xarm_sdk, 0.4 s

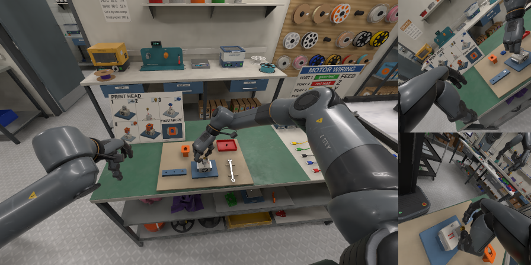R 576 -138 105, 1 0 -100, -35 94 0, 9, tips 17 29 107, 25 64 109, 6 44 75, -13 41 66. L 482 159 262, 0 0 -100, -99 15 0, 69, tips 17 -4 124, 27 -89 125, 6 -90 125, -13 -40 66. Camera 133 -17 669, 73 -17 -66, -22 -98 0
right.set_servo_cartesian([575.6, -137.5, 105.1, -179.7, 0.2, -159.4])
right.set_gripper_position(79)
right.move_thumb(17.0, 28.6, 107.3)
right.move_index(25.5, 64.0, 109.3)
right.move_middle(5.6, 44.0, 74.6)
right.move_ring(-13.1, 40.5, 66.4)
left.set_servo_cartesian([482.5, 158.9, 262.4, -179.9, 0.1, -98.8])
left.set_gripper_position(607)
left.move_thumb(17.2, -4.3, 123.8)
left.move_index(27.4, -89.0, 124.9)
left.move_middle(5.6, -89.6, 125.0)
left.move_ring(-13.1, -39.9, 66.5)

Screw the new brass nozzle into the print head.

right.set_servo_cartesian([575.3, -138.1, 104.1, -179.8, 0.2, -160.0])
right.set_gripper_position(46)
right.move_thumb(17.0, 32.6, 107.3)
right.move_index(24.5, 59.0, 108.3)
right.move_middle(5.6, 43.3, 74.5)
right.move_ring(-13.3, 40.6, 66.8)
left.set_servo_cartesian([482.3, 157.8, 262.7, -179.9, 0.1, -98.8])
left.move_thumb(17.2, -3.5, 123.8)
left.move_index(27.7, -88.8, 124.9)
left.move_middle(5.6, -89.9, 125.0)
left.move_ring(-13.2, -40.3, 66.2)
